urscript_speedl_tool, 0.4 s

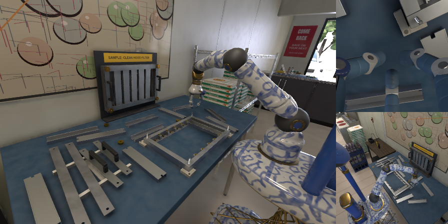R 200 350 968, 2 100 0, -99 2 14, 20, tips 0 -18 146, 15 9 146, -15 9 147. Base. Camera 1301, 3 39 92, 100 -7 0

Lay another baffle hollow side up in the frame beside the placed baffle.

speedl(in_tool([-0.241, 0.087, 0.050, -0.11, -0.01, 1.31]), a=5)
rq_move(220)
set_thumb([0.000, 0.000, 0.000])
set_index([0.000, 0.000, 0.000])
set_middle([0.000, 0.000, 0.000])
set_base([0.000, 0.000, 0.000])
